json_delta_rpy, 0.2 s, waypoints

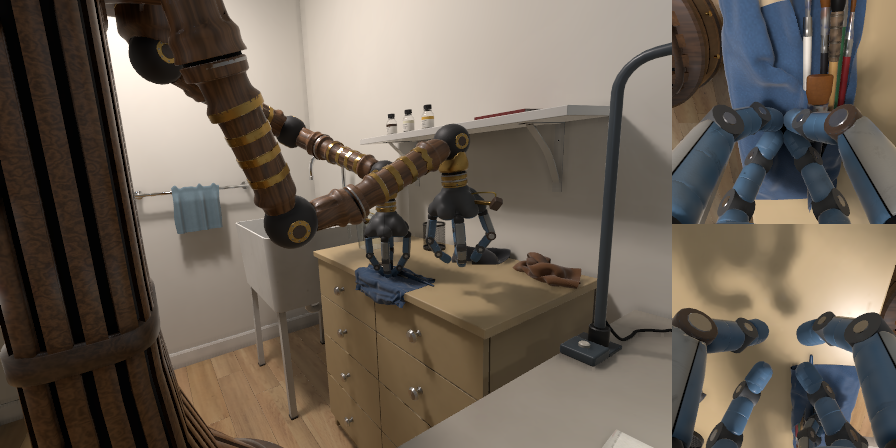R 666 -218 239, 10 0 -99, -70 71 -7, 45, tips 0 -33 178, 30 0 177, 0 31 178, -31 0 178. L 598 -14 165, 0 0 -100, 71 70 -1, 8, tips 0 13 179, 14 0 178, 0 -14 179, -13 0 179. Base. Camera 0 -781 494, 48 86 -18, 86 -50 -7

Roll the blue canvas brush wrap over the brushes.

{"right": {"position": {"x": 0.1, "y": 0.1, "z": 0.0}, "grip": 0.25, "thumb": {"thumb_x": 0.0, "thumb_y": -1.0, "thumb_z": 1.1}, "index": {"index_x": 4.3, "index_y": 0.0, "index_z": 1.3}, "middle": {"middle_x": 0.0, "middle_y": 2.8, "middle_z": 1.0}, "ring": {"ring_x": -2.9, "ring_y": 0.0, "ring_z": 1.0}}, "left": {"position": {"x": 7.0, "y": 0.1, "z": -0.8}, "thumb": {"thumb_x": 0.0, "thumb_y": 1.5, "thumb_z": 0.7}, "index": {"index_x": 0.3, "index_y": 0.1, "index_z": 0.1}, "middle": {"middle_x": -0.2, "middle_y": 0.3, "middle_z": -0.1}, "ring": {"ring_x": -0.8, "ring_y": 0.3, "ring_z": -0.1}}, "base": {"forward": 0.2, "left": -0.1, "turn_left": 0.0}}
